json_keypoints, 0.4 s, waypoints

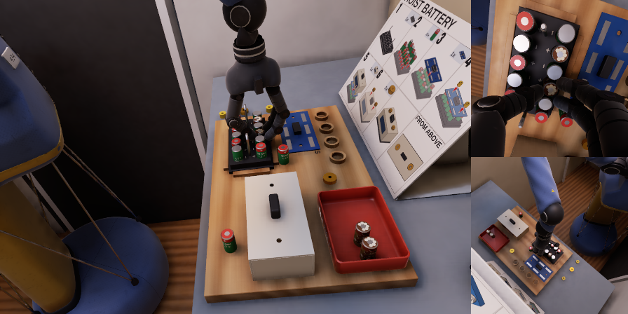R 579 -517 82, 0 0 -100, 95 -30 0, 15, tips 0 -19 175, 15 19 178, -15 17 177. Base. Camera 286 -1038 515, 30 71 -64, 86 -50 -15
{"arm": {"points": [578.9, -517.4, 202.5, 562.5, -511.9, 82.4, 596.0, -522.6, 82.5], "thumb": [0.0, -19.4, 175.4], "index": [15.2, 19.2, 177.7], "middle": [-15.2, 17.3, 177.0]}, "base": [0.0, 0.0, 0.000]}

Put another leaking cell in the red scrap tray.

{"arm": {"points": [580.0, -517.7, 216.5, 570.2, -514.5, 96.5, 589.5, -520.5, 96.5], "thumb": [0.0, -17.7, 174.9], "index": [15.2, 15.7, 176.9], "middle": [-15.2, 16.3, 176.8]}}
